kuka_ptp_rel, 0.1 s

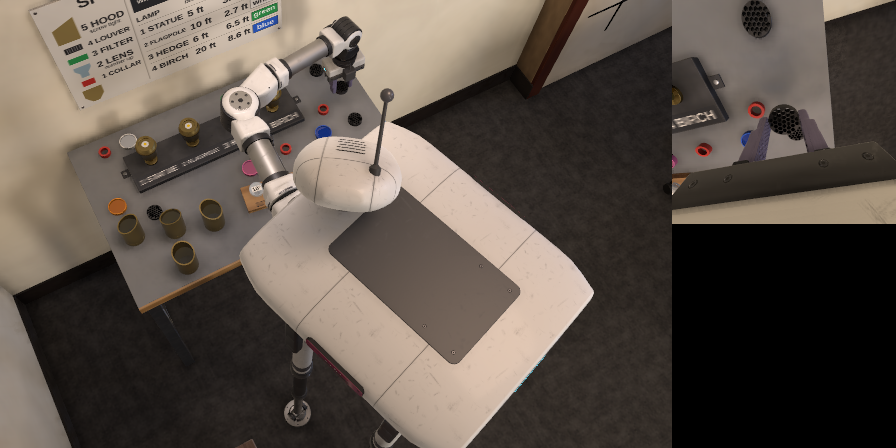R joints 11 94 95 85 86 86 102, 583 -465 88, 0 0 -100, -31 -95 0, 40. Torso joints 633. Base. Camera -163 439 1719, 25 -32 -91, -72 -69 5

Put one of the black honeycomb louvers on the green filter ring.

PTP_REL {A1 -3.47, A2 0.84, A3 -0.87, A4 2.10, A5 -0.73, A6 0.69, A7 1.32}
GRIP(33.6)
